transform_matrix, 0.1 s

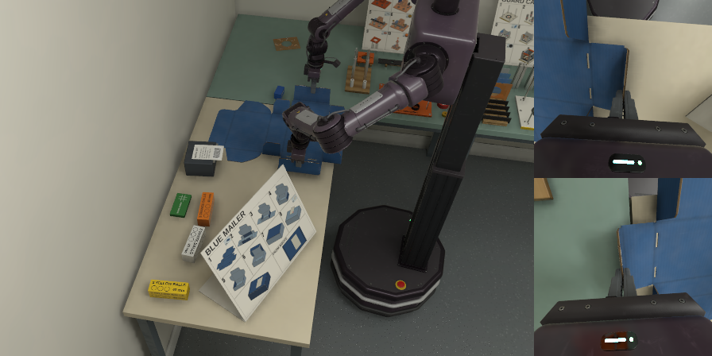R 478 -250 899, -1 11 -99, -12 99 11, 2. L 427 175 897, 1 -11 -99, -13 99 -12, 2. Base. Camera 140 1502 2382, 19 -62 -76, -95 -30 0
right matrix: -0.993 -0.117 -0.014 0.478 -0.117 0.987 0.109 -0.250 0.001 0.110 -0.994 0.899; gripper: 0.002
left matrix: -0.992 -0.125 0.015 0.427 -0.126 0.985 -0.114 0.175 0.000 -0.115 -0.993 0.897; gripper: 0.002
base: 0.000 0.000 0.000

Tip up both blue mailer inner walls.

right matrix: -0.993 -0.117 -0.009 0.477 -0.117 0.991 0.057 -0.239 0.002 0.058 -0.998 0.921; gripper: 0.000
left matrix: -0.993 -0.117 0.006 0.429 -0.117 0.991 -0.062 0.164 0.001 -0.062 -0.998 0.920; gripper: 0.001
